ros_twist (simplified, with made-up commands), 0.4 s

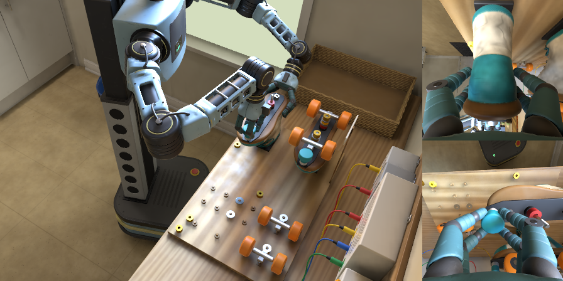R 396 -249 238, 0 0 -100, 37 93 0, 17, tips 19 -16 130, 19 17 130, -19 16 130, -19 -16 130. L 466 -51 155, -28 -77 -57, 94 -34 0, 66, tips 19 41 131, 19 -41 131, -19 -42 131, -19 42 131. Base. Camera 418 -1084 1118, -11 65 -75, 98 19 2

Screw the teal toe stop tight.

right_twist: {linear: {x: 0.000, y: 0.000, z: 0.000}, angular: {x: 0.00, y: 0.00, z: 1.07}}
right_gripper: {position: 0.024}
right_thumb: {thumb_x: 0.002, thumb_y: -0.035, thumb_z: 0.009}
right_index: {index_x: -0.003, index_y: 0.053, index_z: 0.016}
right_middle: {middle_x: -0.003, middle_y: 0.050, middle_z: 0.016}
right_ring: {ring_x: -0.003, ring_y: -0.053, ring_z: 0.018}
left_twist: {linear: {x: 0.000, y: 0.000, z: 0.000}, angular: {x: 0.00, y: 0.00, z: 0.00}}
left_gripper: {position: 0.052}
left_thumb: {thumb_x: 0.000, thumb_y: 0.000, thumb_z: 0.000}
left_index: {index_x: 0.000, index_y: 0.000, index_z: 0.000}
left_middle: {middle_x: 0.000, middle_y: 0.000, middle_z: 0.000}
left_ring: {ring_x: 0.000, ring_y: 0.000, ring_z: 0.000}
cmd_vel: {linear: {x: 0.000, y: 0.000}, angular: {z: 0.000}}
